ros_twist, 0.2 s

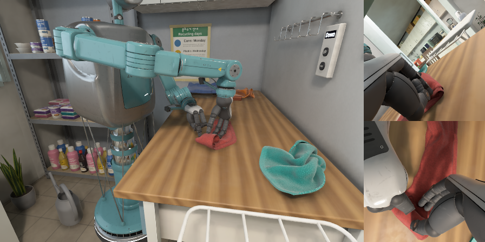R 537 -102 884, -24 -63 -74, 26 69 -67, 31, tips 15 24 125, 21 69 125, 4 71 126. L 489 -97 868, 42 -37 -83, -63 54 -56, 0, tips 21 -44 80, 17 -48 124, 6 -43 75. Base. Camera 707 -697 1163, -41 84 -36, 90 43 -2

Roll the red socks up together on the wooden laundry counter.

right_twist: {linear: {x: 0.003, y: 0.004, z: 0.035}, angular: {x: 0.53, y: -0.20, z: 0.00}}
right_gripper: {position: 0.030}
right_thumb: {thumb_x: 0.000, thumb_y: 0.000, thumb_z: 0.000}
right_index: {index_x: 0.000, index_y: 0.000, index_z: 0.000}
right_middle: {middle_x: 0.000, middle_y: -0.006, middle_z: 0.000}
left_twist: {linear: {x: 0.000, y: 0.000, z: 0.000}, angular: {x: 0.00, y: 0.00, z: 0.00}}
left_gripper: {position: 0.000}
left_thumb: {thumb_x: 0.000, thumb_y: 0.000, thumb_z: 0.000}
left_index: {index_x: 0.000, index_y: 0.000, index_z: 0.000}
left_middle: {middle_x: 0.000, middle_y: 0.000, middle_z: 0.000}
cmd_vel: {linear: {x: 0.000, y: 0.000}, angular: {z: 0.00}}
